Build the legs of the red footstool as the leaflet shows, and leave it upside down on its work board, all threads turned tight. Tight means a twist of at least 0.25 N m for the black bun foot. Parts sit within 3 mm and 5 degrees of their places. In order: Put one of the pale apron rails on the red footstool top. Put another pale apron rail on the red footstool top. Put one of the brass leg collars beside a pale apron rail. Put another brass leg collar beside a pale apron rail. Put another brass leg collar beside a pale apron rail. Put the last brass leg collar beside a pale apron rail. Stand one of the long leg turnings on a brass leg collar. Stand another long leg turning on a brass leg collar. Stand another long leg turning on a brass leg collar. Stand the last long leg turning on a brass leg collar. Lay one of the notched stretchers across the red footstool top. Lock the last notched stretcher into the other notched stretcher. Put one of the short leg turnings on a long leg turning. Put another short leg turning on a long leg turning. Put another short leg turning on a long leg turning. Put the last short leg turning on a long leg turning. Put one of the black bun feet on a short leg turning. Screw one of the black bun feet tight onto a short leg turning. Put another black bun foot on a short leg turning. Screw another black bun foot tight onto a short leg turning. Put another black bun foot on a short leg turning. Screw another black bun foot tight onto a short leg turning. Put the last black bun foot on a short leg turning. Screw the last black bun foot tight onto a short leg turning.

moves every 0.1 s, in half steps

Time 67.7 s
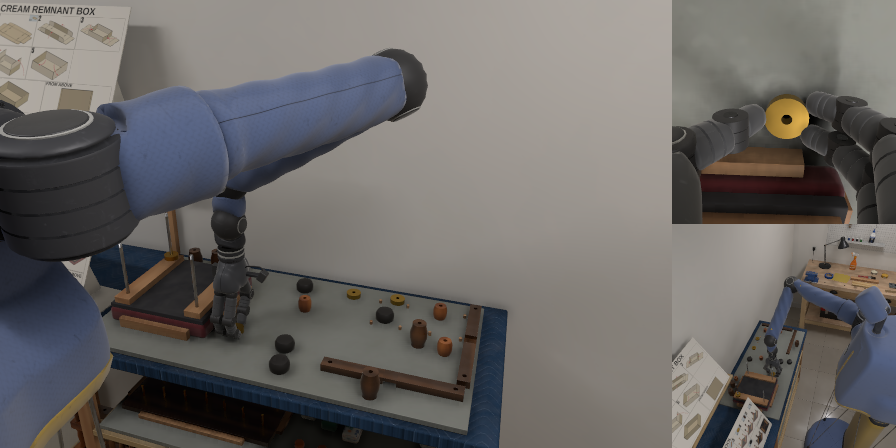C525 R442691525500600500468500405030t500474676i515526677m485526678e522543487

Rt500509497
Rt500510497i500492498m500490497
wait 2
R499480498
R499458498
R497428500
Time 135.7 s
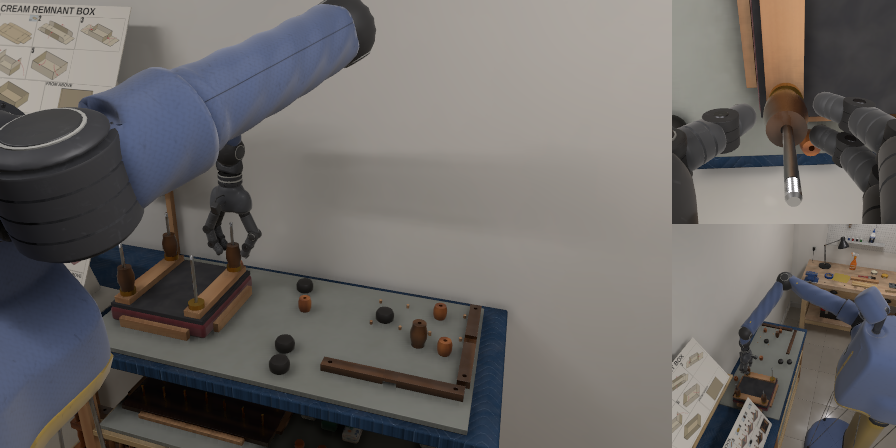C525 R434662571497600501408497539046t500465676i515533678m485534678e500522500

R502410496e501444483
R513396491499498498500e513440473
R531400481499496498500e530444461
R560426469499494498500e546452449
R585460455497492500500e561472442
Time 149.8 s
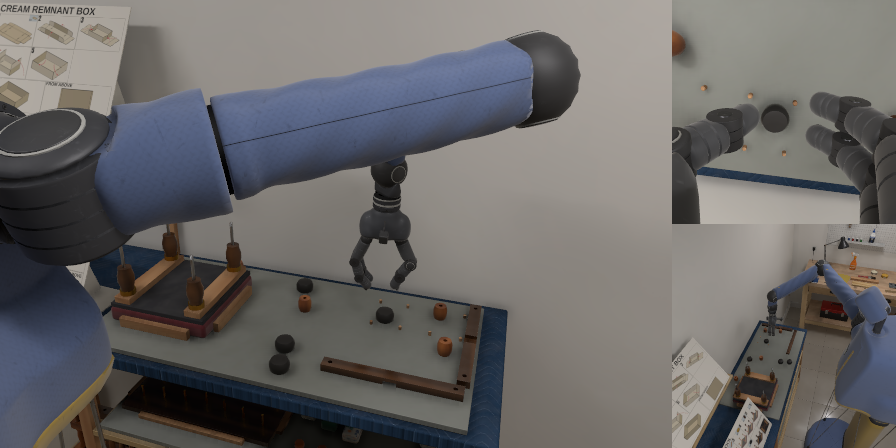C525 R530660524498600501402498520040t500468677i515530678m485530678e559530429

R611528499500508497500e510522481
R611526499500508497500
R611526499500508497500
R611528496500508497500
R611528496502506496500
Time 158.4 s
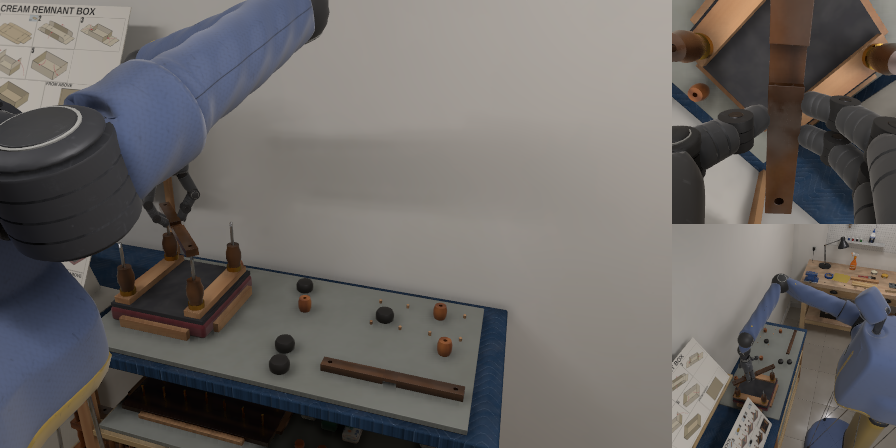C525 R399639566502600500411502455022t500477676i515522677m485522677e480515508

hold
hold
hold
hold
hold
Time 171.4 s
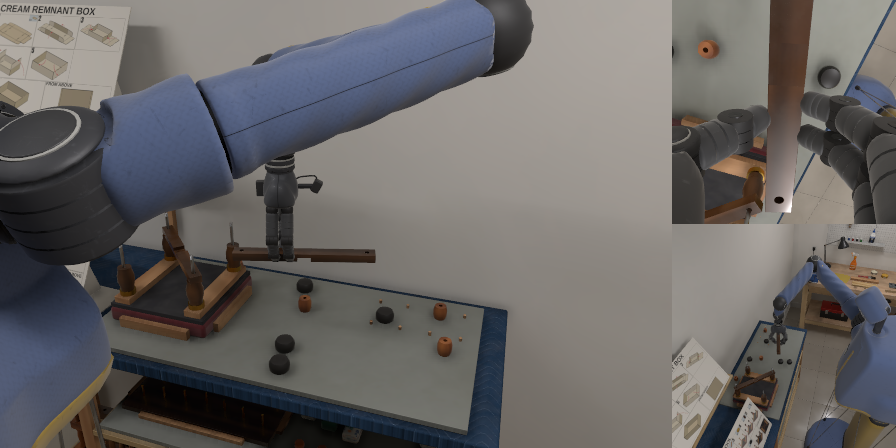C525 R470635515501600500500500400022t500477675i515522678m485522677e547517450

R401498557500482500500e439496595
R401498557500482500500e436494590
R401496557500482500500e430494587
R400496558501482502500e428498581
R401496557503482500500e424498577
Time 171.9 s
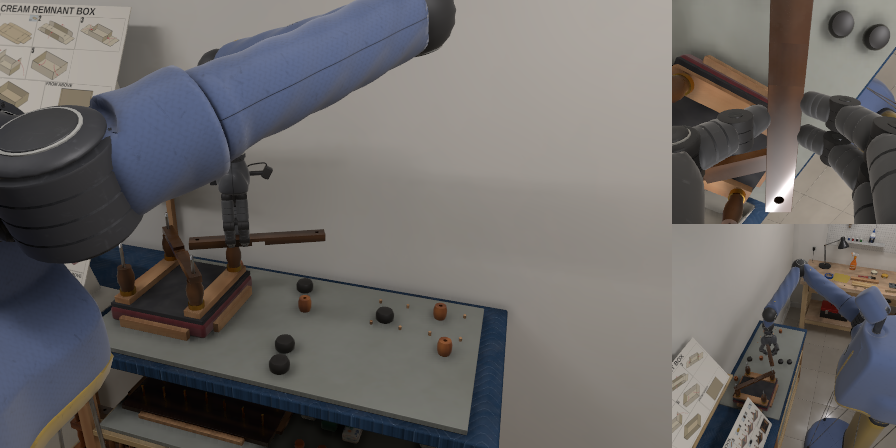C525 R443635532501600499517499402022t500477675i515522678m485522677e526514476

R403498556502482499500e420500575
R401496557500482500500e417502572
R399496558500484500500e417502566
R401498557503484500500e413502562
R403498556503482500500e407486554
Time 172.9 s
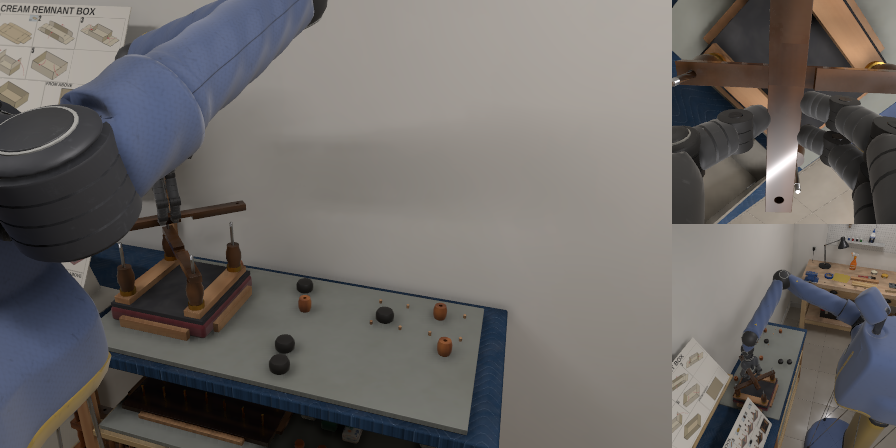C525 R396635560502600499545498411022t500477675i515522678m485522677e480509506

hold
hold
hold
hold
hold
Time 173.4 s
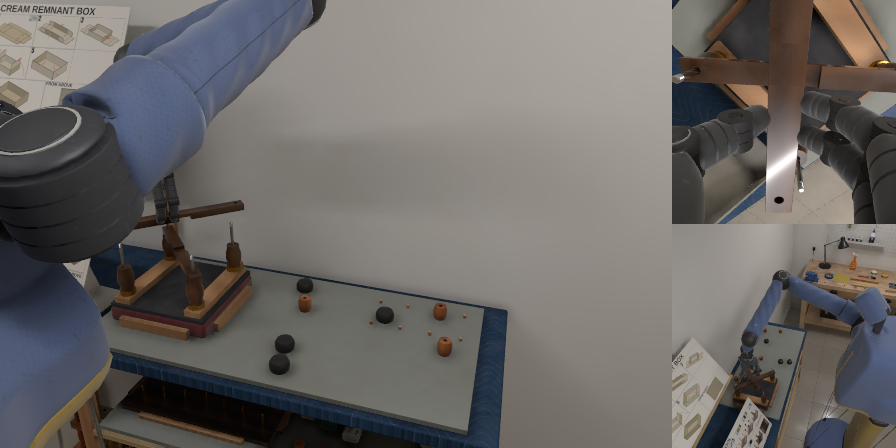C525 R396635560502600499545499411022t500477675i515522678m485522677e479509507

hold
R497498500
hold
hold
R495500485503500500500
R492502472
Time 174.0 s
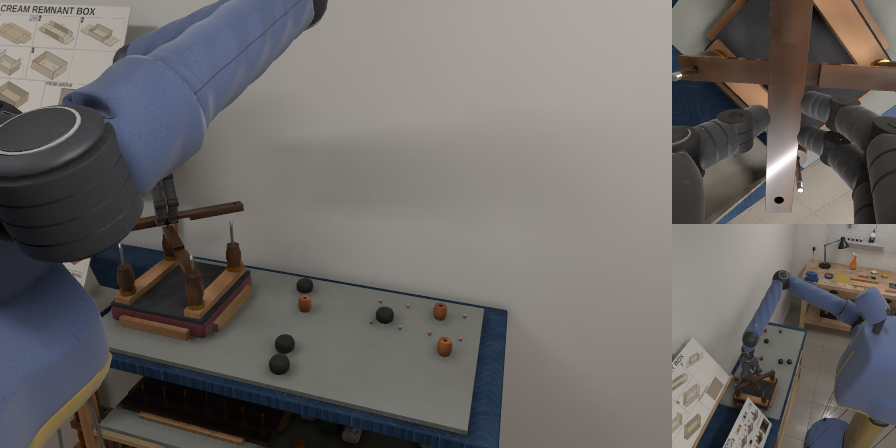C525 R396636559502600500545500411022t500477675i515522678m485522677e480509506

R490504461504500502500
R489506457504500502500
R491510465503500503500
R493512480501500502500
R496508490
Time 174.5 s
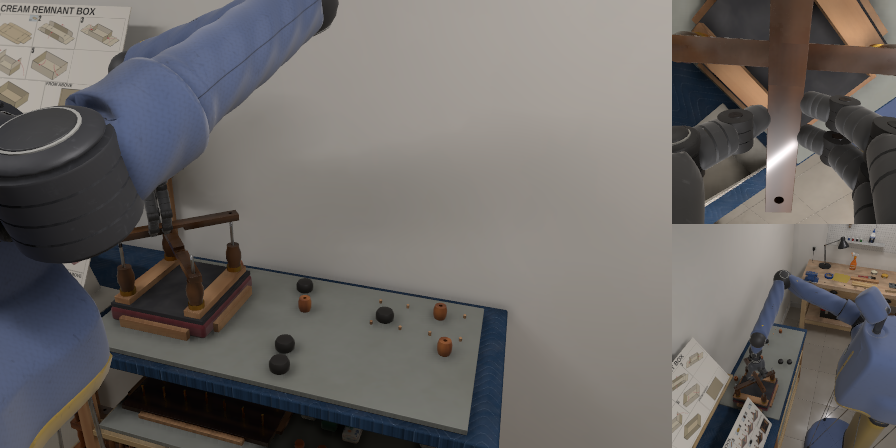C525 R394638551500600503545503411022t500477675i515522678m485522677e484511505

hold
Rt500519493i500484494m500484494
hold
hold
hold
R496500498
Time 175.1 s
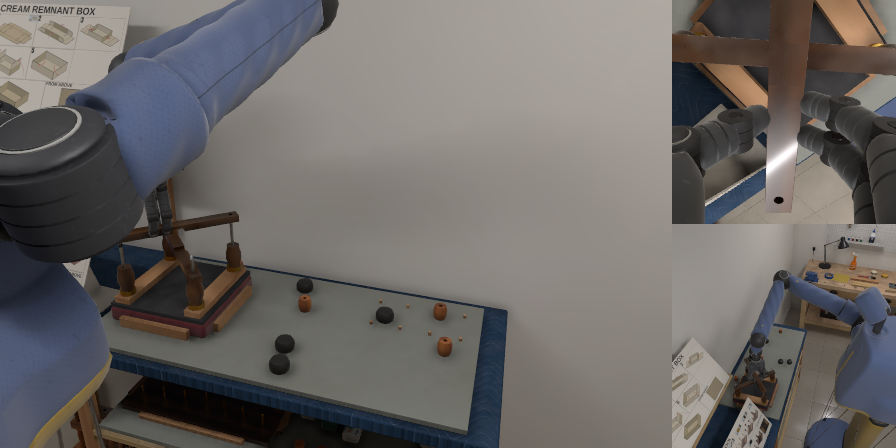C525 R394639551500600503545503411022t500477676i515522677m485522677e484512505

R496504498
R497508500
R499506498
R497506497
R497506497
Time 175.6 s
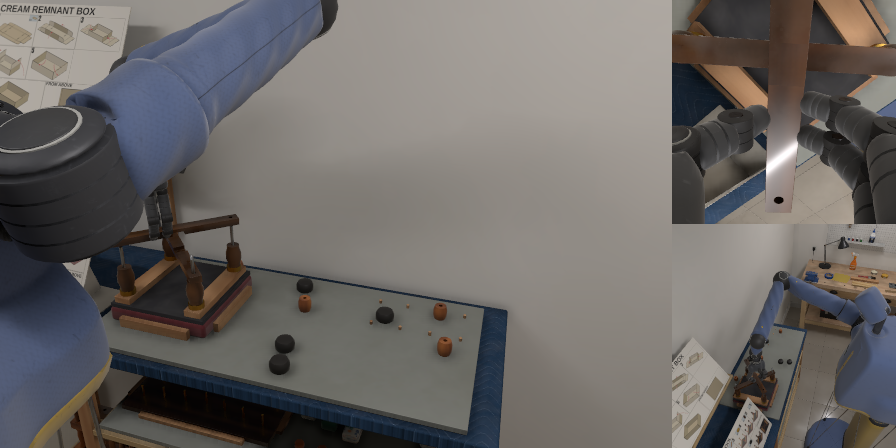C525 R394641551500600503545503411022t500477676i515522677m485522677e484513506

R497506497
R497506497
R497506497
R496506498e498502501
R496504498
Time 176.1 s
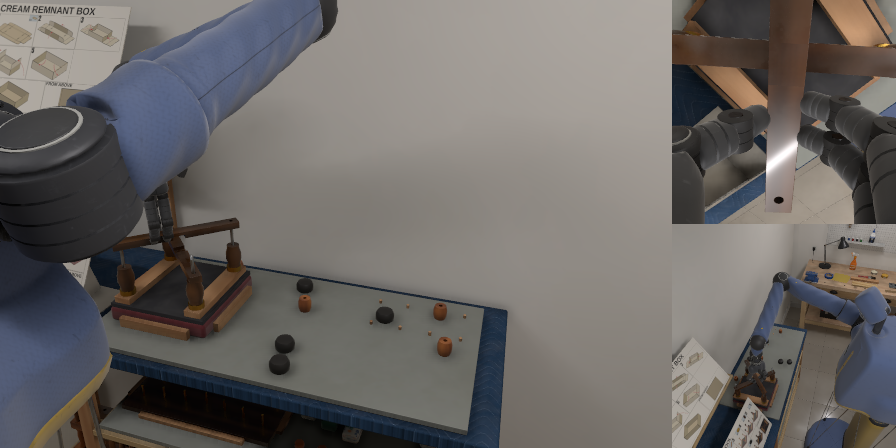C525 R394643550500600503545503411022t500477676i515522677m485522677e484514506

hold
R499498498
hold
hold
R496500498
R496504498497500497500
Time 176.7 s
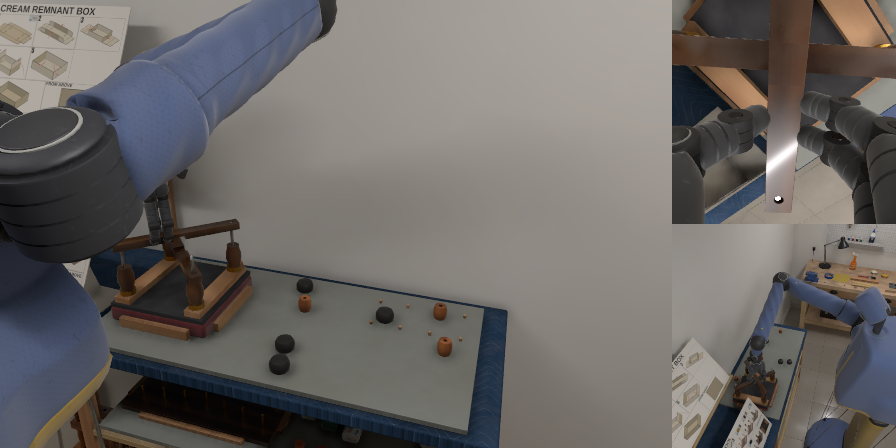C525 R394644550500600503545503411022t500477676i515522677m485522677e484514506

R496506501
R496508501496500498500
R497508500496500498500
R497508500497500497500
R496506498
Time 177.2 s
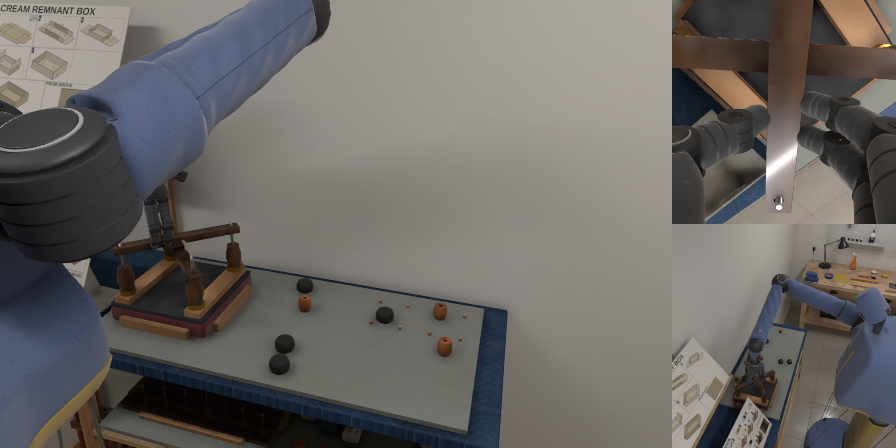C525 R394647551502600499545498411022t500477676i515522677m485522677e480516508

R496506498
R499508498
R499508498
R499508498
R496506498
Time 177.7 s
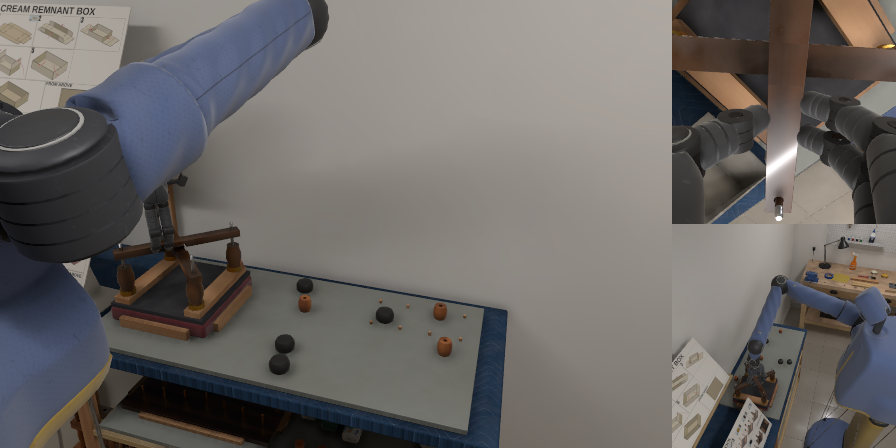C525 R394650551502600499545498411022t500477676i515522677m485522677e480518509

R496506498
R499508498
R500508497
R500506497
R500506497
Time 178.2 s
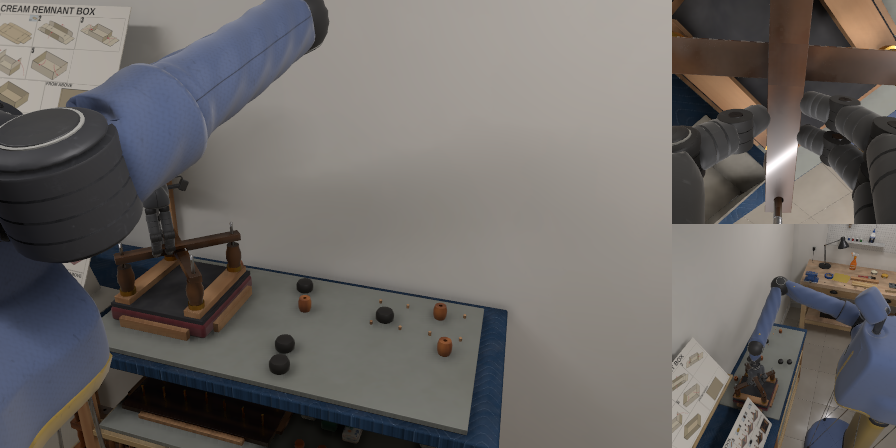C525 R394652551502600499545498411022t500477676i515522677m485522677e480520509

R499508498
R499508498
R499508498
R499508498
R499510498
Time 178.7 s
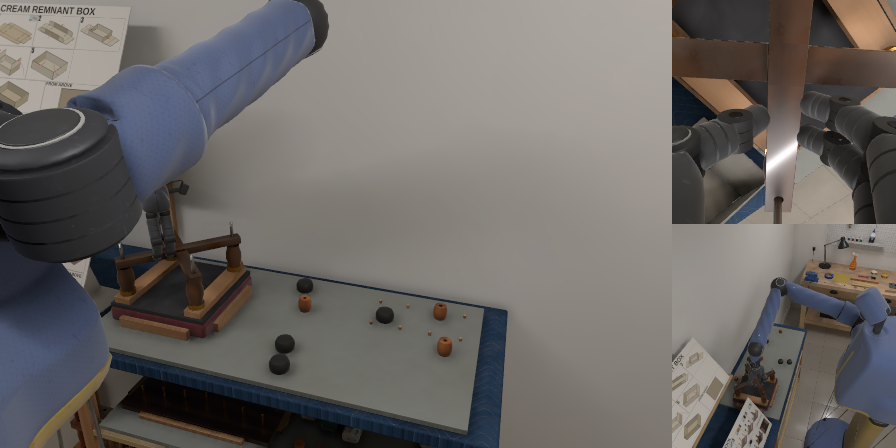C525 R394655551502600499545498411022t500477676i515522677m485522677e480522510

hold
R499502498
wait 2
R499500498t500510497i500491497m500492498
R499502498t500501500i500499500m500499500
Rt500499500i500501500m500501500
Rt500498500i500503500m500503500
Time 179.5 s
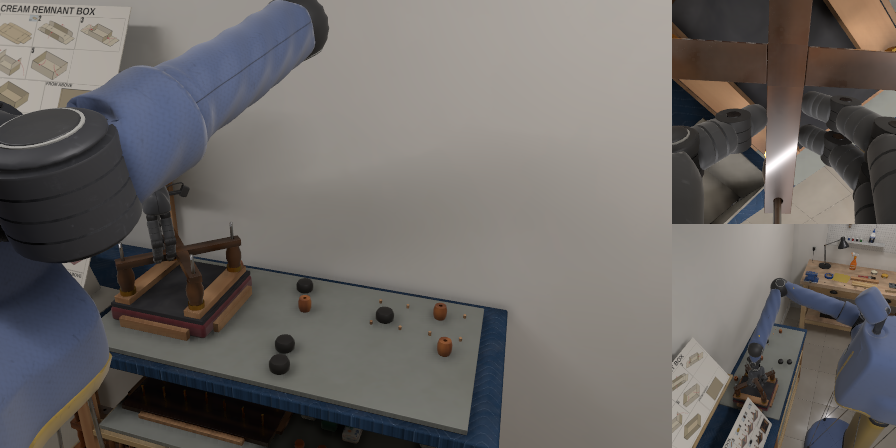C525 R394656551502600499545498411026t500475676i515523678m485523678e480523510

Rt500497500i500504500m500504500
R497498497t500496500i500505500m500505500
Rt500496500i500504500
Rt500497500i500503500m500503500
R497494500
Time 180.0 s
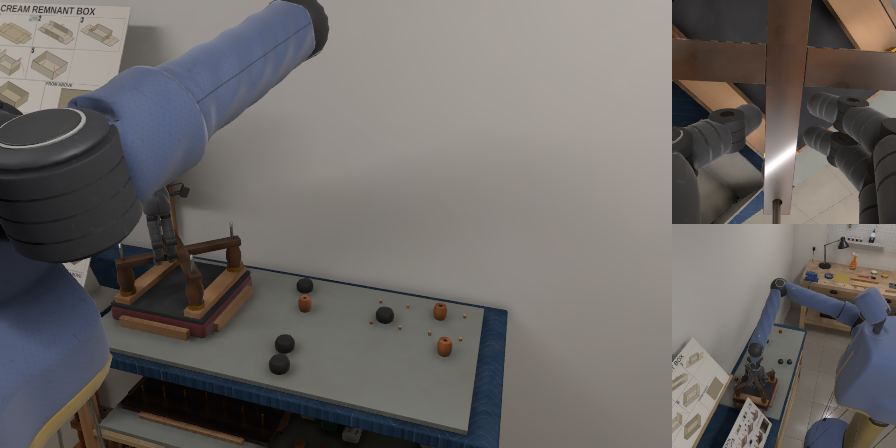C525 R394656551502600499545498411036t500470676i515529678m485529678e480523510

R497480500
R500462503500496500500t500499500i500501500m500501500
R510442515500486500500e507458486
R525432532500474500500e510446481
R542446554500458500500e511456482
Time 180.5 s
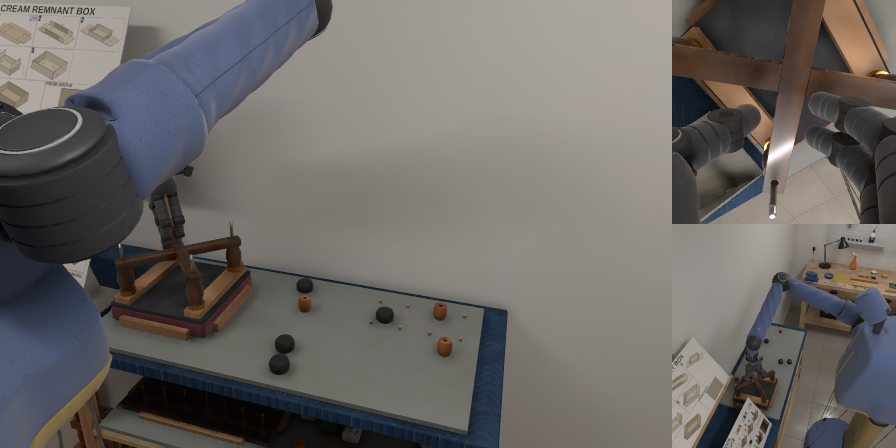C525 R399643556502600500558499419038t500469676i515530678m485530678e482514507

R556472571498444501500e508472488
R563490578498438501500
R564498580501436502500
R563502578501436502500
R561510577501438502500
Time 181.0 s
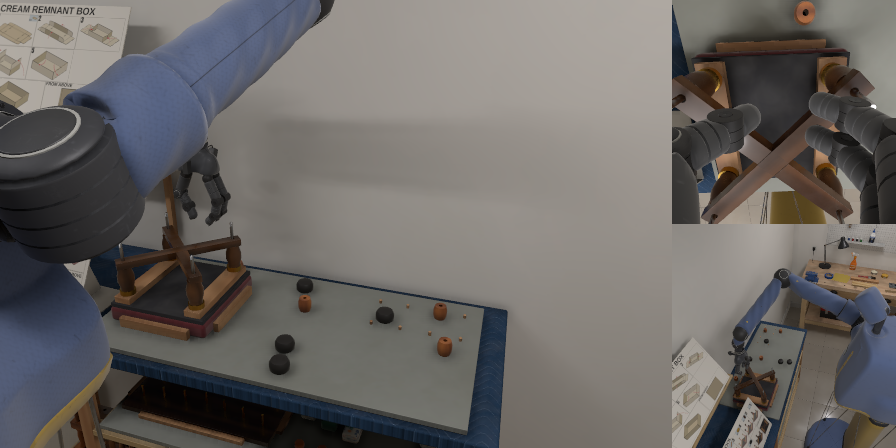C525 R417642578500600500594500466038t500469676i515530678m485530678e482508505

R559528574501440502500
R555548569503442500500e486540520
R544572557503452500500e493570525
R534590542503464500500e498590525
R520596523503478500500e501598523
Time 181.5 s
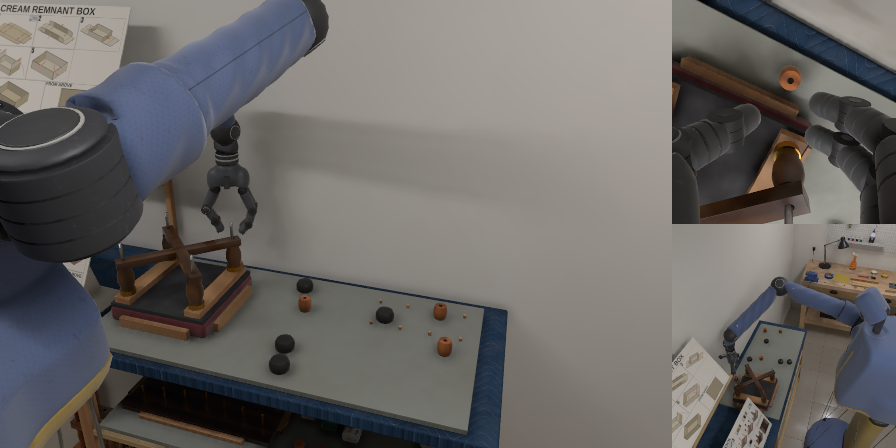C525 R430661594499600500600501510038t500469676i515530678m485530678e480520509

R507588508502490499500e499584517
R499566498
R495542497
R495518497
R496504498
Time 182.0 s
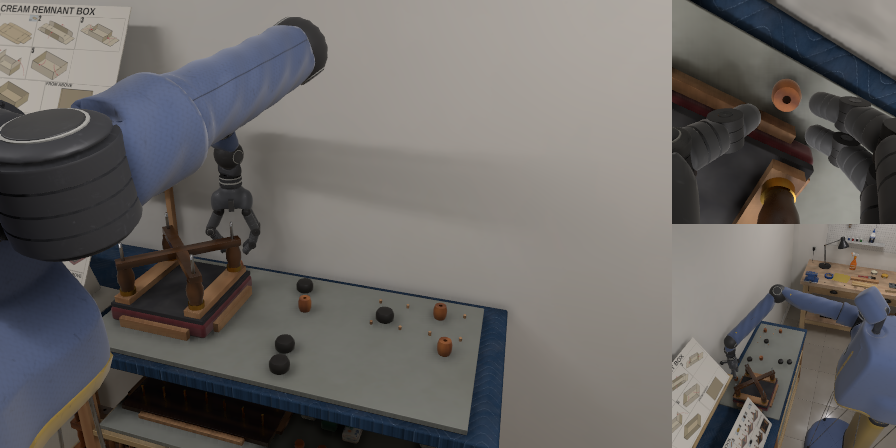C525 R431674595500600500599500512038t500469676i515530678m485530678e479533512

hold
hold
R499510498500492500500
R497524500500486500500
R497538500500488500500
R499546498500492500500
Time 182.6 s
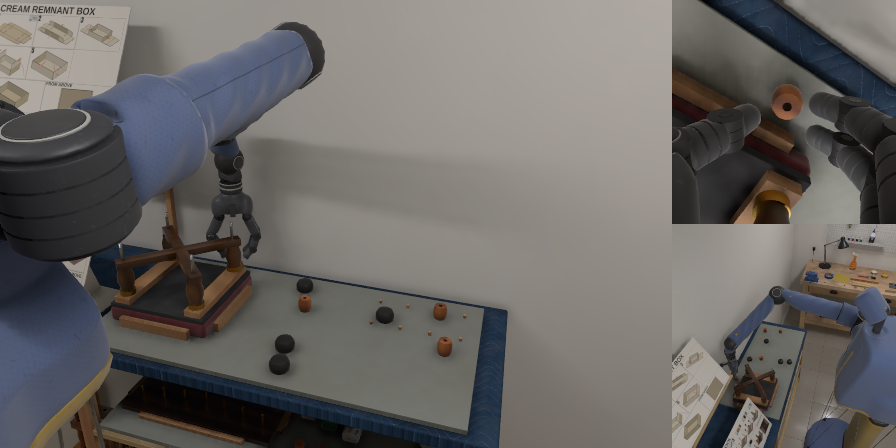C525 R431680595500600500598500519038t500469676i515530678m485530678e478536513

R499544498
R499536498503500500500t500504500i500497500m500497500
R497526497t500512500i500489500m500489500
R497514497i500489500m500489500
R497506500t500502500i500498500m500498500
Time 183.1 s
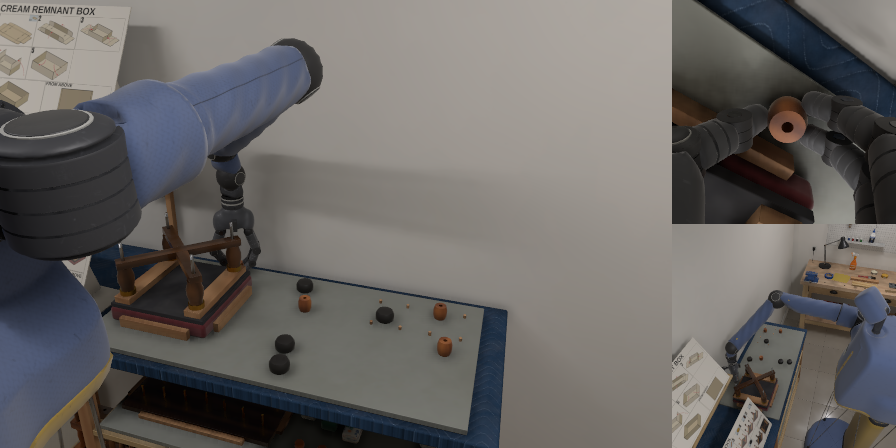C525 R431689595499600501598501521023t500477677i515523678m485523678e477543514

Rt500505498i500496499m500496499
Rt500510495i500493497m500493497
Rt500511495i500492497
Rt500511496i500492497m500492497
Ri500492498m500492498
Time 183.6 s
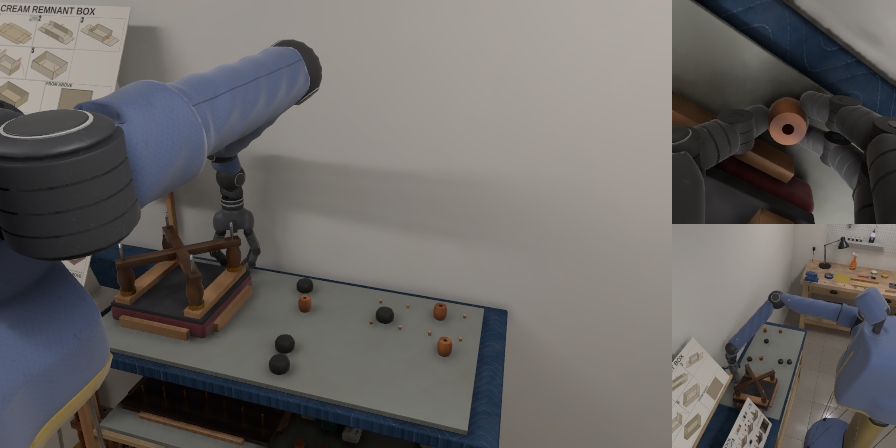C525 R431690596499600501598500521021t500478675i515522677m485522677e477543514

R497494497
R497480497
R499460498
R499432498
R496408498
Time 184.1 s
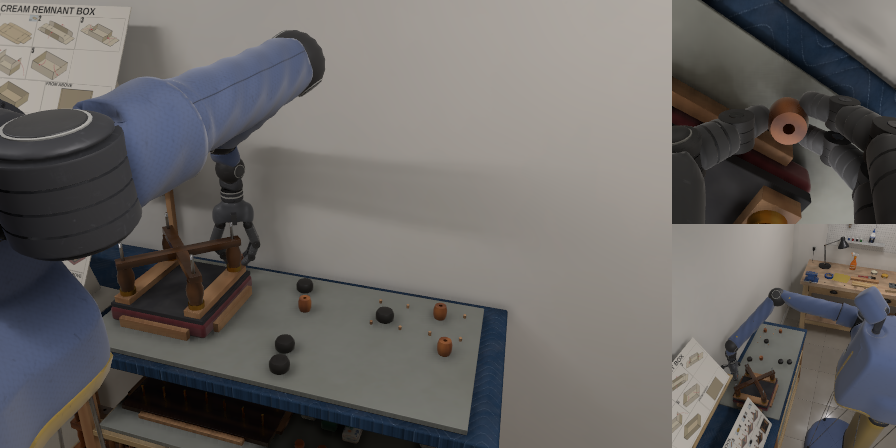C525 R431681595499600501598500521021t500478676i515522678m485522678e479537513

R485396495
R472392490
R454396484
R439404479
R424416471499500498500
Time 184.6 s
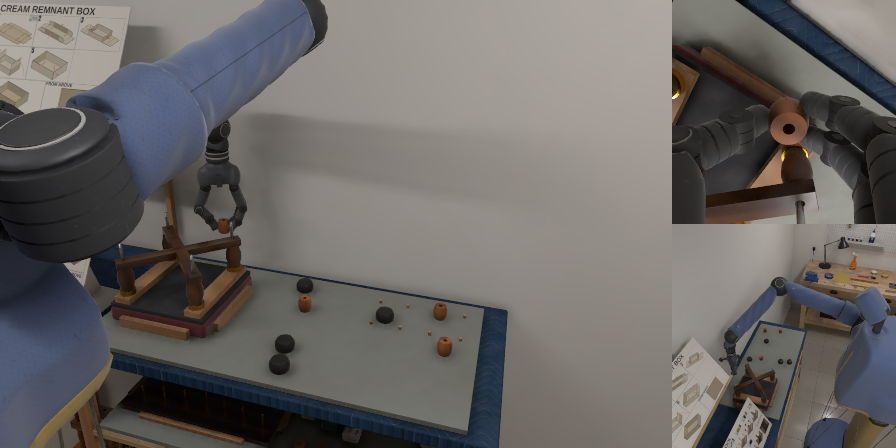C525 R422653592499600502598500521021t500478676i515522678m485522678e479519510

R413428467
R406440465
R403448465
R409456465499500498500
R421462470
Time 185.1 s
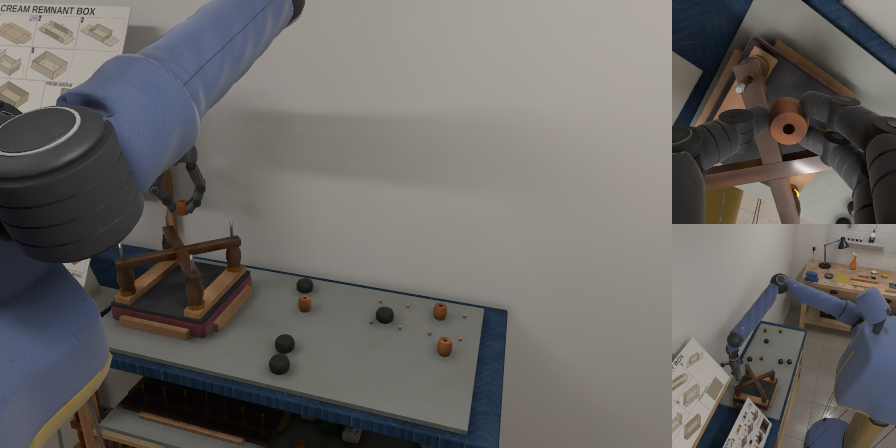C525 R397638583500600502598499521021t500478676i515522678m485522678e468508510

R445482476
R470502487
R488508495
hold
hold
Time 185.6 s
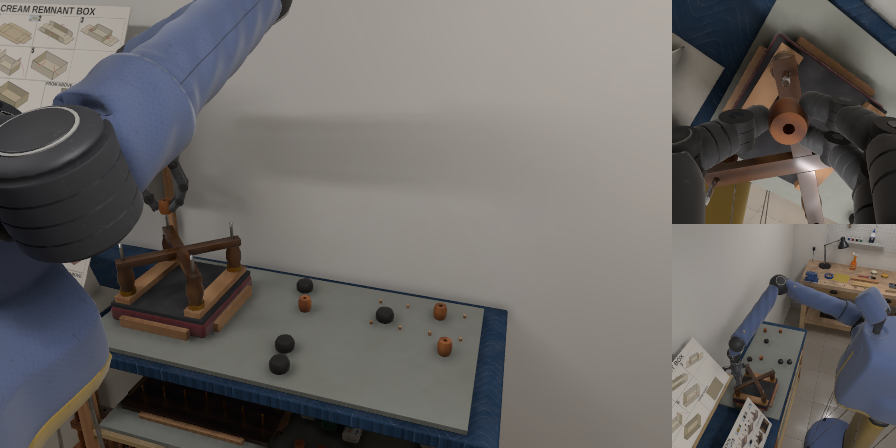C525 R389637580500600501598499521021t500478676i515522678m485522678e464508511

hold
R496498498
R494498502
R495500507
R495500510500500503500
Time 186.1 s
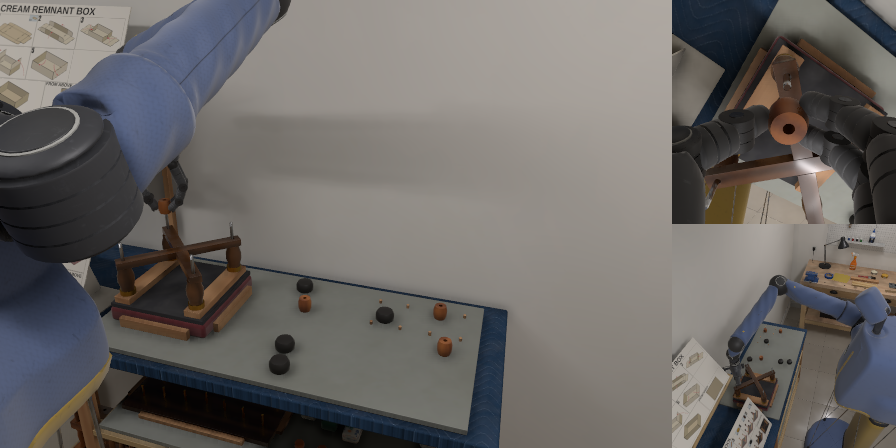C525 R389637581500600501598500521021t500478676i515522678m485522678e464508512

R495500510t500509497i500491497m500491497
R497498508
R495498507
R495498510501500502500
R495500510500500503500
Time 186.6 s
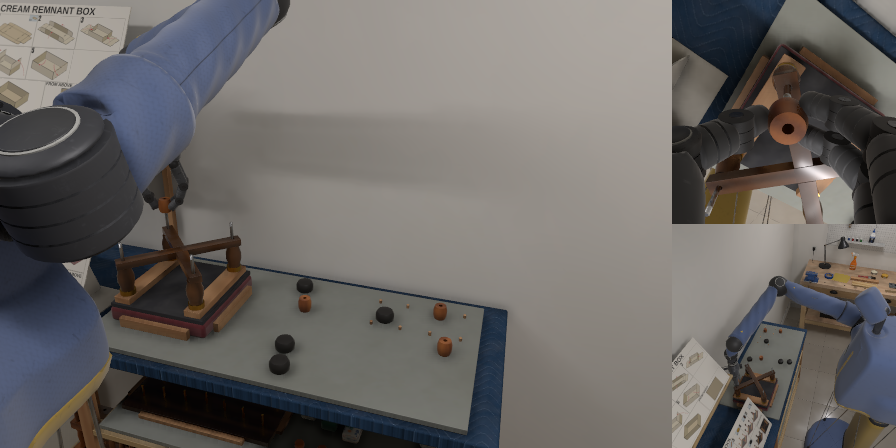C525 R388637584498600501598502521021t500478676i515522678m485522678e463510512

R495500510
R495502507
R495506504
R496508501
R497508500
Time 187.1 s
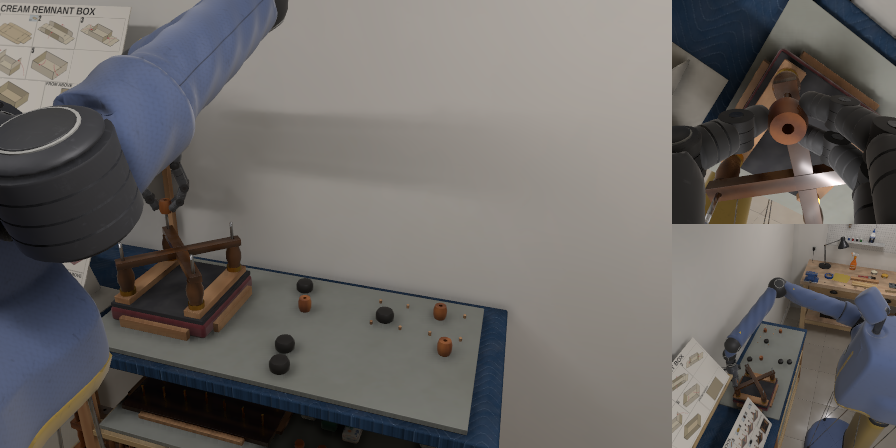C525 R388639586498600501598502521021t500478676i515522678m485522678e462511513

R497508497
R497508497
R499508498
R497508500
R497508500
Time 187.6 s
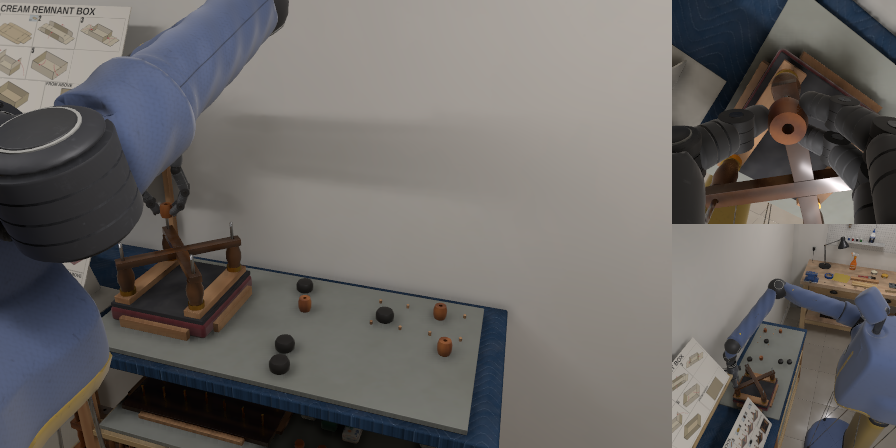C525 R388642586498600501598502521021t500478676i515521678m485522677e462513514

hold
hold
hold
R495506497500500497500
R495516497502500493500e471506509
R493524498502500493500
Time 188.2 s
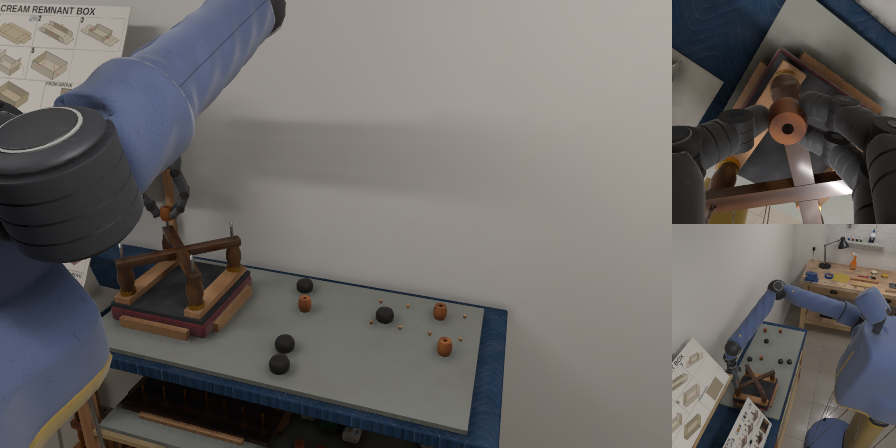C525 R388644586500600501598500521021t500478676i515521678m485522677e460514514

R495526497
R497524497
R499516498t500507498i500494498m500493498
R499508498t500502499i500498499m500498499
R497502497t500499500i500501500m500501500
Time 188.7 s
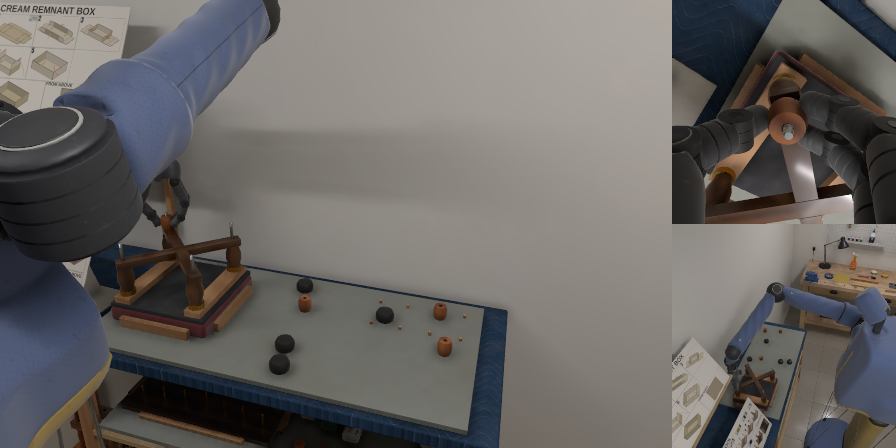C525 R388650586501600501598499521022t500477676i515522678m485522677e458517516

Rt500498500i500502500m500502500
Rt500497500i500503500m500503500
Rt500496500i500504500m500504500
Rt500494500i500506500m500506500
hold
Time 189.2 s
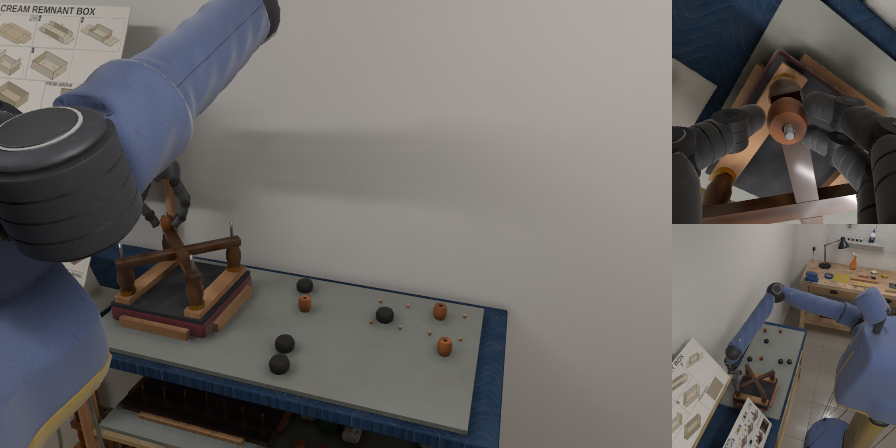C525 R387650585501600501598499521033t500472676i515527678m485527678e458517516

hold
R499480498
R503458497
R521436490
R543430479
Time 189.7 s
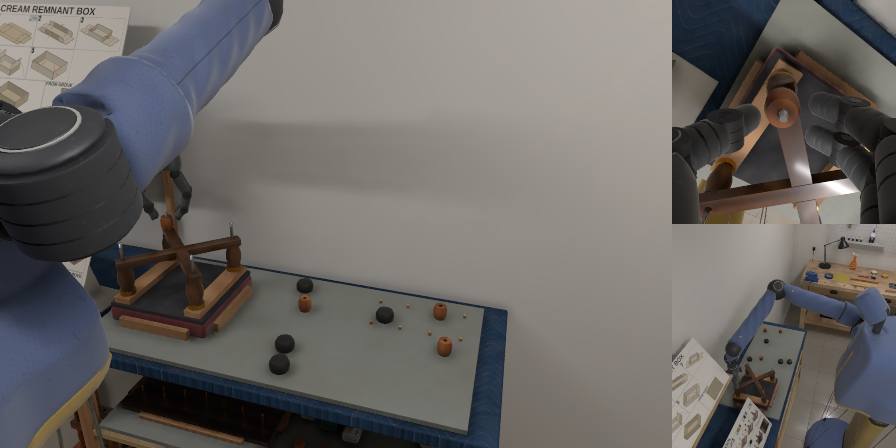C525 R390643585501600502598498521038t500469676i515530678m485530678e461512513

R573448468
R598474460
R608492457
R608498457497500500500
R606498458e584492456
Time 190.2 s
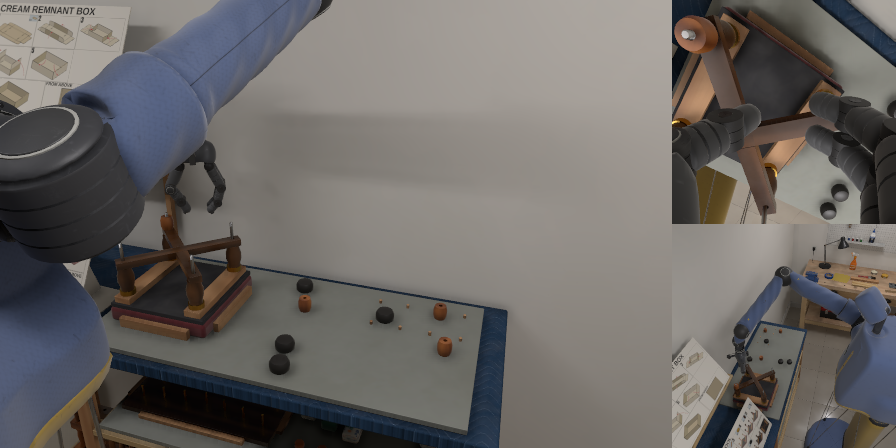C525 R416636574501600502598499521038t500469676i515530678m485530678e485504502

R602496456e583490452
R604496455e580492449
R607496455498500501500e582496445
R608498457
R606502458
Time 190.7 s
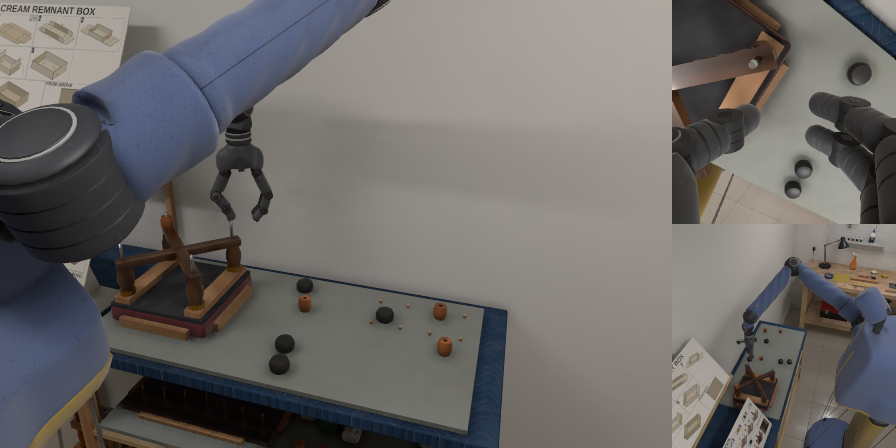C525 R447635563500600501598500521038t500469676i515530678m485530678e509501486

R604514458
R599524459
R591544461e570554455
R580564465e566574464
R564588473e545568479
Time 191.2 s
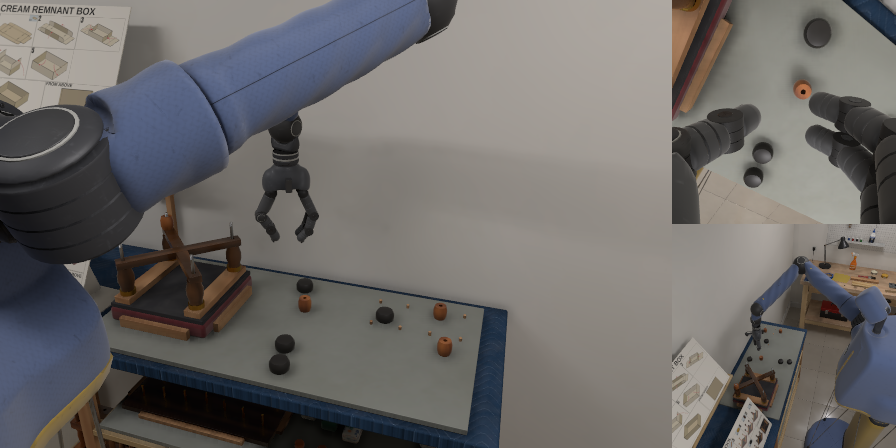C525 R474646552500600501598500521038t500469676i515530678m485530678e529511471

R544598480500500500500
R524598487
R509588492
R502568496
R497542497
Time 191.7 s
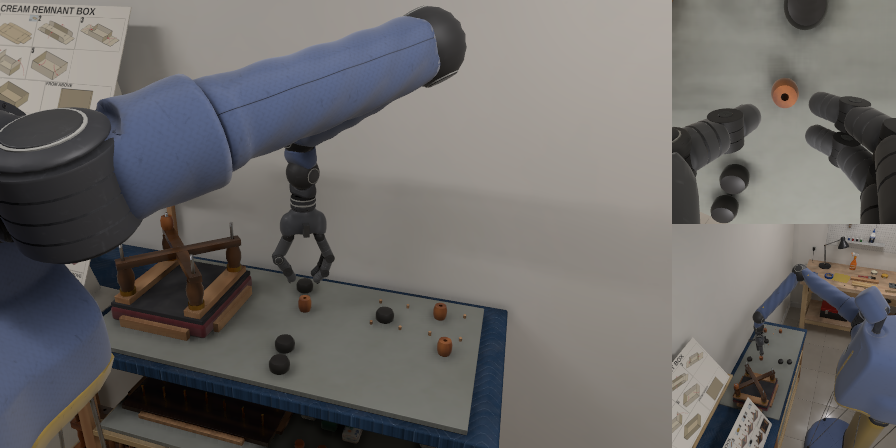C525 R481672549500600500598500521038t500469676i515530678m485530678e533527473

R497518497
hold
R497496500500500500500
hold
R497498500
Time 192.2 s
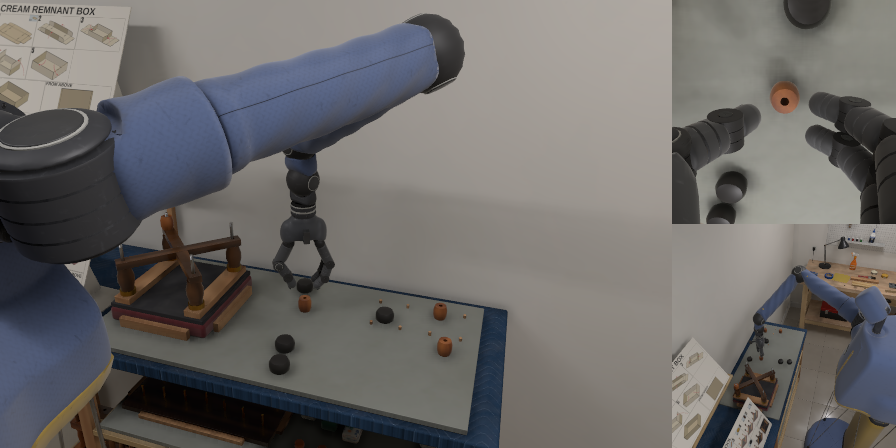C525 R481674549500600500598500521038t500469676i515530678m485530678e533529474

R496508498
R495522497
R497538497
R497546497e493532514
R497544497e492530515
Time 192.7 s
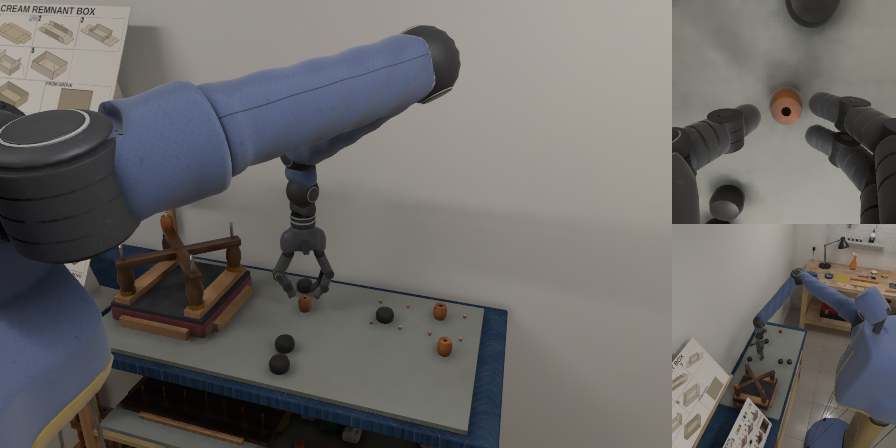C525 R481683549500600500598500521038t500469676i515530678m485530678e532534476

R497536497t500503500i500497500m500497500
R499526498t500511500i500489500m500489500
R499514498i500489500
R496504498t500501500i500499500m500499500
R496500498t500503499i500498499m500497499
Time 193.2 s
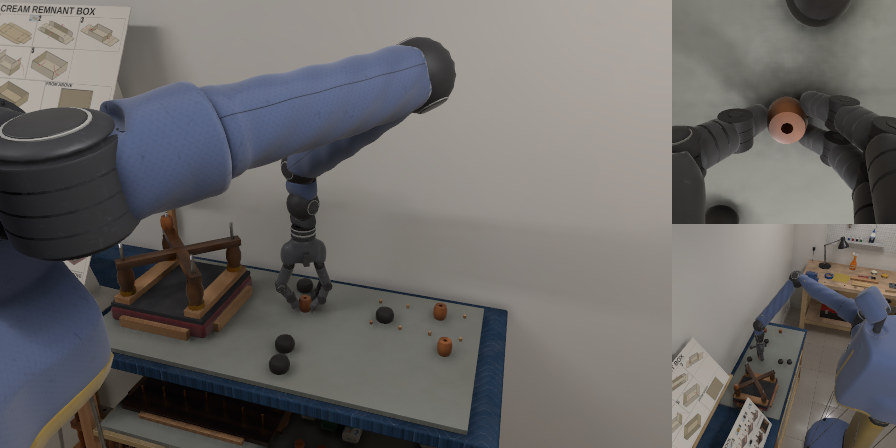C525 R481689549500600500598500521023t500477677i515522678m485523678e531538477

Rt500508497i500494498m500494498
Rt500511496i500492497m500492497
Ri500492498m500491498
Rt500510497
R497494497m500492498
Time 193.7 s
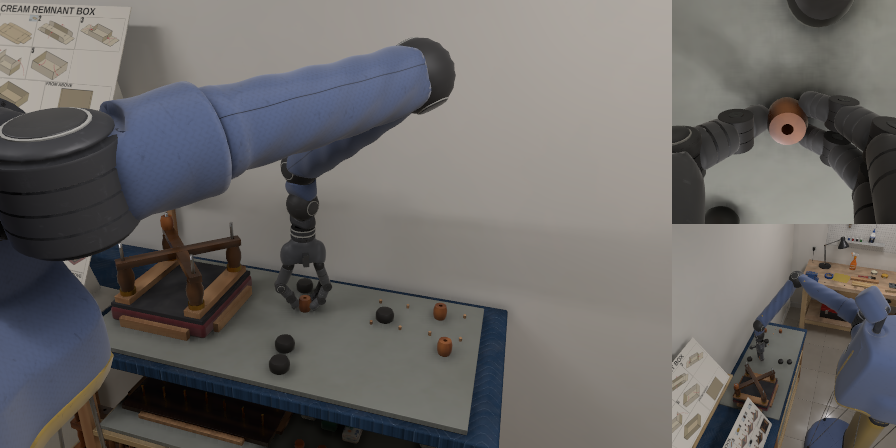C525 R481689549500600500598500521021t500478676i515521678m485522678e531538477

R497478497
R497458500
R492430499
R486408496
R469398495
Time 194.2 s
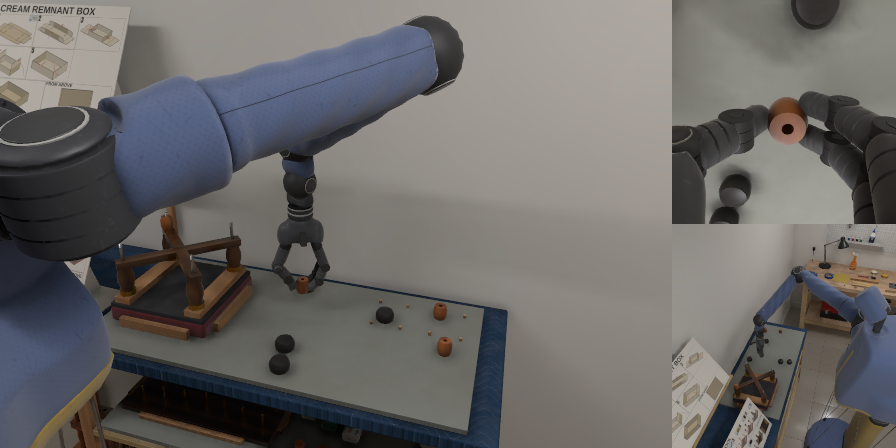C525 R479673548500600501598500521021t500478676i515521678m485522678e533529474

R454396495e487442498
R434406491e477444507
R414420490e469452516
R402438487
R392454485
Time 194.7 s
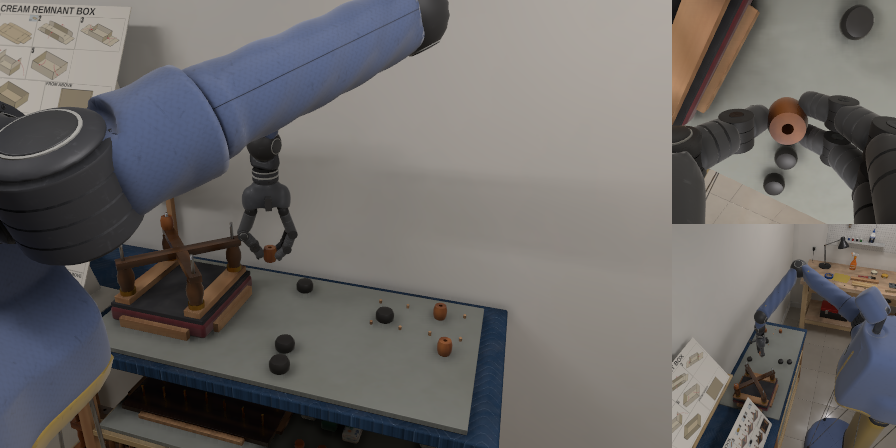C525 R457651546500600501598500521021t500478676i515521678m485522678e526515476

R386466485
R385474483500500500500
R385480483e441492548
R385480483e433490551
R384478482500500500500
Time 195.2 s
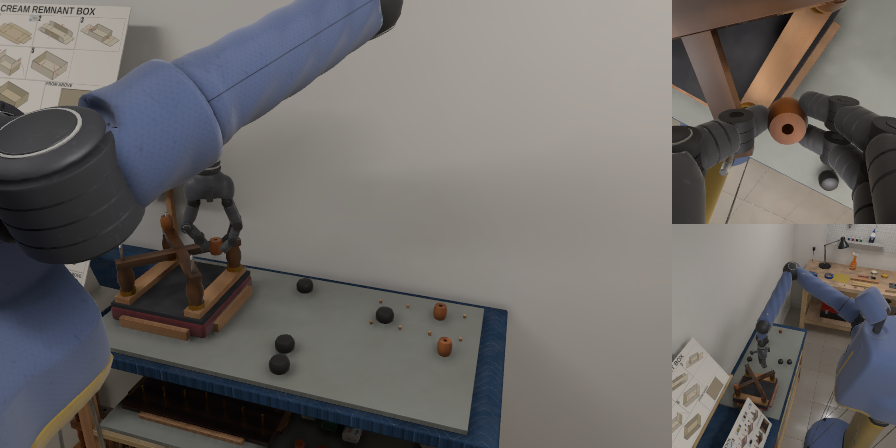C525 R426645542500600501598499521021t500478676i515521678m485522678e510510489

R384478482
R385478483
R386478485
R385478483e419492541
R385480483500500500500
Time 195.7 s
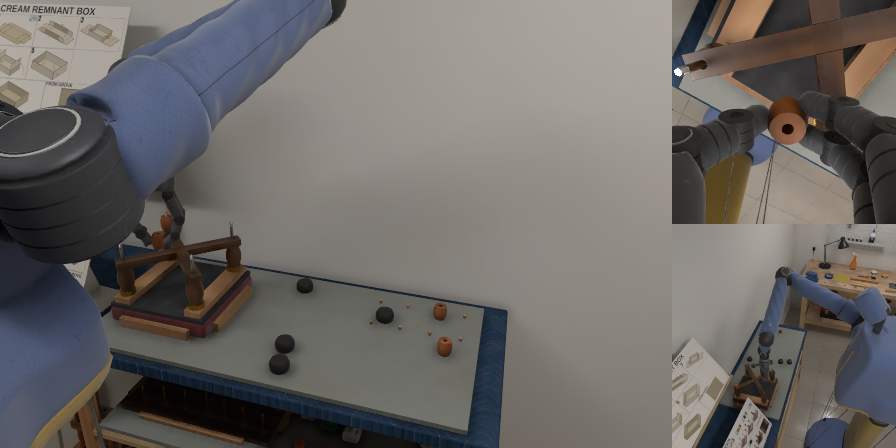C525 R397640538500600501598499521021t500478676i515521678m485522678e488508502

R393480484
R406482486
R430486489
R454492492
R478496496
